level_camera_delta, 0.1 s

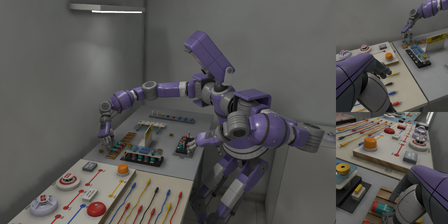R -271 723 1371, 36 93 -8, -24 1 -97, 14, tips 15 26 124, 15 67 126, 6 43 74, -10 40 66. L 176 520 980, 10 91 41, 97 0 -25, 96, tips 15 12 123, 21 -106 124, 4 -106 125, -13 -107 122. Base. Camera 1582, 2 35 94, 100 -5 0

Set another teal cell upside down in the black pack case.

R500513500500500500501t500500500i500500500m500500500r500499500 L500500500 B500500500
